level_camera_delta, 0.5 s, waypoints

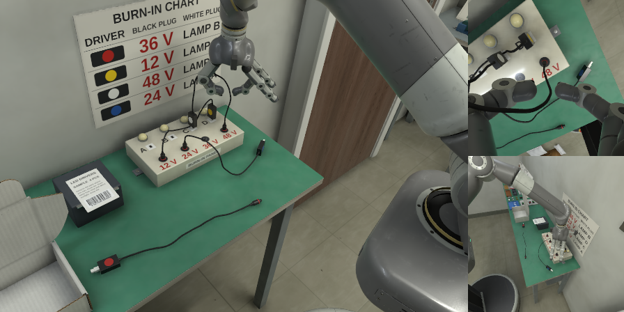R 31 579 889, 0 100 9, 100 0 10, 21, tips 0 -23 158, 30 124 158, 0 21 161, -30 122 159. Base. Camera 754, 6 67 74, 100 -8 0

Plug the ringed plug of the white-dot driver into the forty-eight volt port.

R501428500490500500498t500501500i500501499m500499500r500503497 B500500500
